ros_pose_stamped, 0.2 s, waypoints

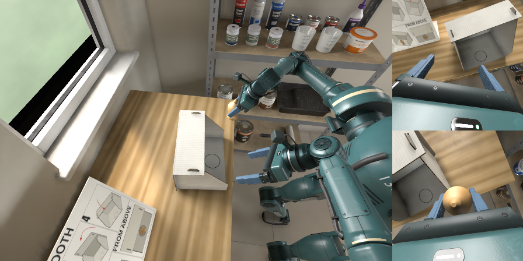R 433 -329 171, 45 -14 -88, -29 -96 0, 54. L 427 -18 256, 71 -15 -69, -45 -85 -27, 105. Base. Camera 570 245 783, 2 -60 -80, -100 -3 0
right_pose: {position: {x: 0.4330, y: -0.3294, z: 0.1709}, orientation: {x: 0.959, y: -0.143, z: 0.242, w: 0.036}}
right_gripper: {position: 0.0542}
left_pose: {position: {x: 0.4271, y: -0.0182, z: 0.2559}, orientation: {x: -0.878, y: 0.273, z: -0.392, w: 0.034}}
left_gripper: {position: 0.1047}
base: {forward: 0.0000, left: 0.0000, turn_left: 0.000}

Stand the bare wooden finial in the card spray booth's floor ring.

right_pose: {position: {x: 0.4394, y: -0.2818, z: 0.1729}, orientation: {x: 0.964, y: -0.101, z: 0.244, w: 0.026}}
right_gripper: {position: 0.0396}
left_pose: {position: {x: 0.4272, y: -0.0183, z: 0.2560}, orientation: {x: -0.878, y: 0.273, z: -0.392, w: 0.033}}
base: {forward: 0.0001, left: -0.0001, turn_left: 0.000}
